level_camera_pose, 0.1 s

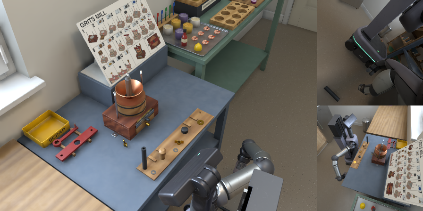R 410 1432 942, 1 100 0, -54 1 -84, 36, tips 13 15 105, 20 63 105, 5 64 105, -8 34 55. Base. Camera 1795, 0 69 73, 100 1 0
R603858485501600500446501416036t500500500i500500500m500500500r500500500 B500500500

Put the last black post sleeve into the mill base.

R603865485501600500446501416036
